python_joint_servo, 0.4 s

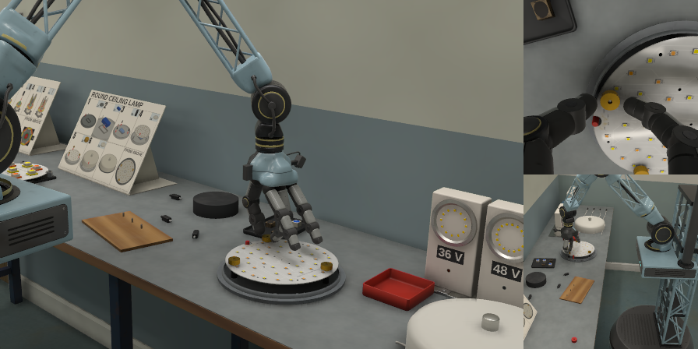R joints -6 39 -32 115 36 35 54, 615 -199 67, 0 0 -100, -25 -97 0, 29, tips 0 -28 176, 30 122 159, 0 25 178, -30 122 159. Torso joints 449. Camera -480 -1001 570, 77 58 -27, 61 -80 2
arm.servo_j([-0.104, 0.688, -0.562, 2.010, 0.624, 0.613, 0.939])
arm.gripper.move(0.029)
arm.move_thumb(0.000, -0.028, 0.176)
arm.move_index(0.030, 0.122, 0.159)
arm.move_middle(0.000, 0.025, 0.178)
arm.move_ring(-0.030, 0.122, 0.159)
torso.move(0.449)

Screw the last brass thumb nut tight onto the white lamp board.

arm.servo_j([0.064, 0.638, -0.349, 2.006, 0.396, 0.557, 0.283])
arm.gripper.move(0.030)
arm.move_index(0.030, 0.125, 0.158)
arm.move_ring(-0.030, 0.124, 0.157)
